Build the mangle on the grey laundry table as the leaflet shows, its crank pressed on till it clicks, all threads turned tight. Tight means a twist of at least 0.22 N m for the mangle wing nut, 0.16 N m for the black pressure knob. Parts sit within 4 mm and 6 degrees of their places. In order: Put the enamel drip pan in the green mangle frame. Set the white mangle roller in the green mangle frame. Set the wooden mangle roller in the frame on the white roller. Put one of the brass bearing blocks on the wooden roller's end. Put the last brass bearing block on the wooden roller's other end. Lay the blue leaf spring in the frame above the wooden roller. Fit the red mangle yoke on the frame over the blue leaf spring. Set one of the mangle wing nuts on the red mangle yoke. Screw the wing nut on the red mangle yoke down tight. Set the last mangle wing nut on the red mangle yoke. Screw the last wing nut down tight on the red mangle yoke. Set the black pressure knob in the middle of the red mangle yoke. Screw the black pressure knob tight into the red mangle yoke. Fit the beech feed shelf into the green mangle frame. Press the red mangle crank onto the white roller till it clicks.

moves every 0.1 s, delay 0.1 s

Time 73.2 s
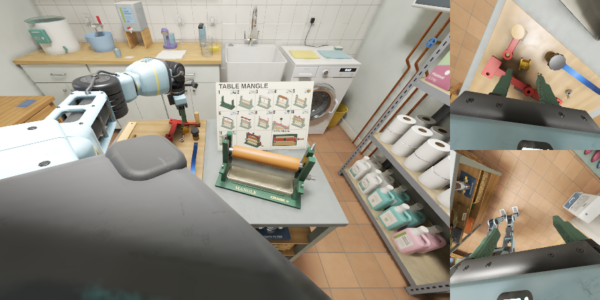C546 R605565216500600500572500430110e601507139 L449619421500600500540500408050e423553349 E545546

hold
L500510500
L500520500501501501500
L500527500
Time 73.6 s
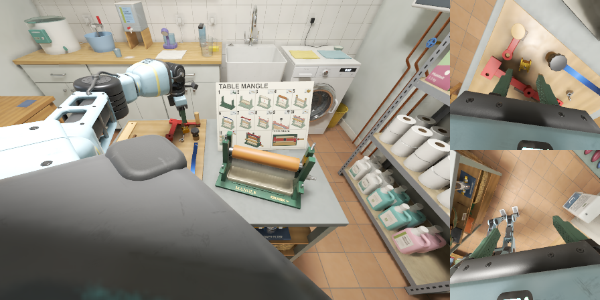C546 R605565216500600500572500430110e601507139 L449621421500600500540500408050e423554349 E545546

L499528500
L499524500
L500518500
L500513500e505502501
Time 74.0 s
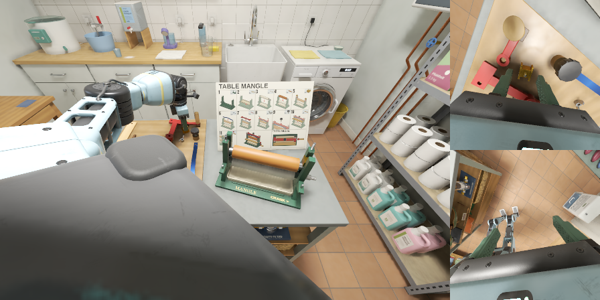C546 R605565216500600500572500430110e601507139 L449632421500600501539501408050e426558349 E545546

L500510500
L500505500
hold
hold
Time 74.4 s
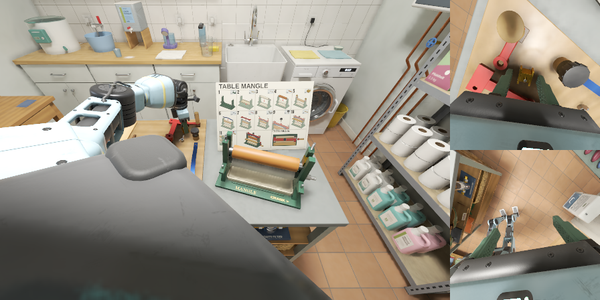C546 R605565216500600500572500430110e601507139 L449636421500600501539501408050e428559350 E545546

L499500500500500500467
hold
hold
hold
hold
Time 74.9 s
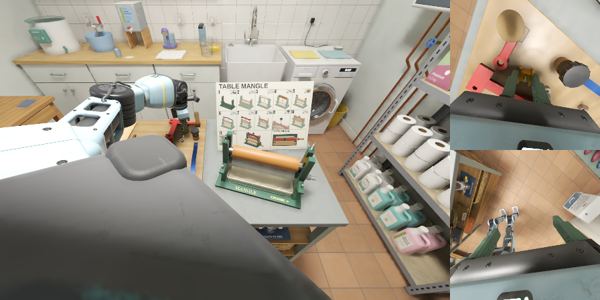C546 R605565216500600500572500430110e601507139 L449636421500600501539501408027e428559350 E545546

hold
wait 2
L500490500
L500478500
L502466500
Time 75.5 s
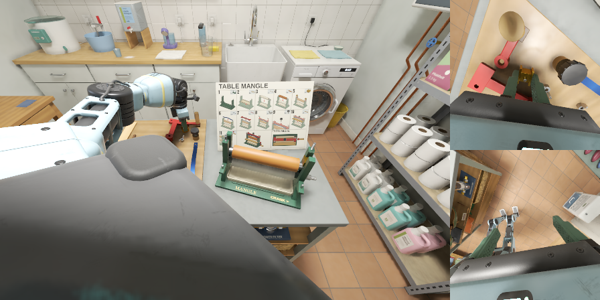C546 R605565216500600500572500430110e601507139 L449633421499600501539501408027e427559349 E545546

L504459497
L508456491
L512459486
L516467481500494500500
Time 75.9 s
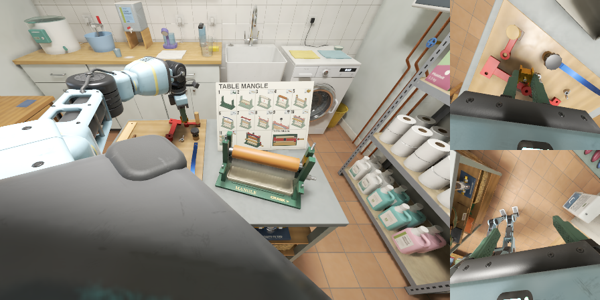C546 R605565216500600500572500430110e601507139 L451616418500600501539501408027e421552348 E545546

L519474478500487500500
L524478473499484500500
L528479468499485500500
L531479465499485500500
